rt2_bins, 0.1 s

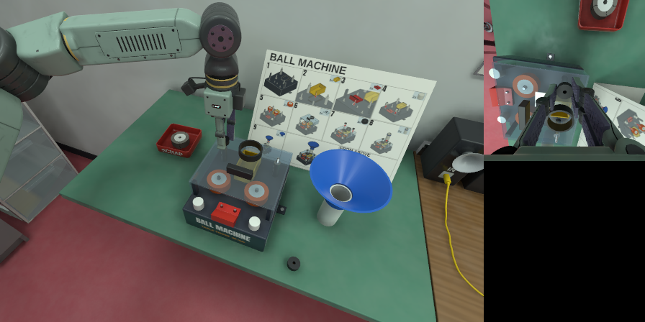R 570 -410 150, 0 0 -100, 95 -30 0, 25. Base. Camera 131 -409 556, 66 -7 -75, -8 -100 3

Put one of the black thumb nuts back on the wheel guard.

0 128 128 127 128 128 128 255 128 128 128
